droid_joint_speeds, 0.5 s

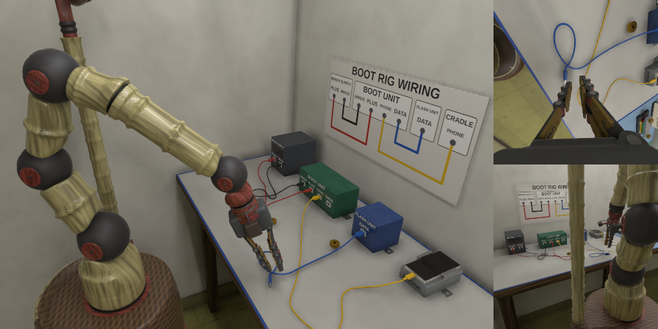R joints 7 -28 39 116 6 33 72, 464 -35 903, 36 2 -93, 93 11 36, 17. Torso joints 32. Base. Camera 413 -717 1529, -1 89 -45, 100 0 -2

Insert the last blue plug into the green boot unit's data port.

[0.08, -0.06, 0.04, 0.11, 0.04, -0.09, 0.08, 0.87, 0.000, 0.000, 0.000, 0.000]
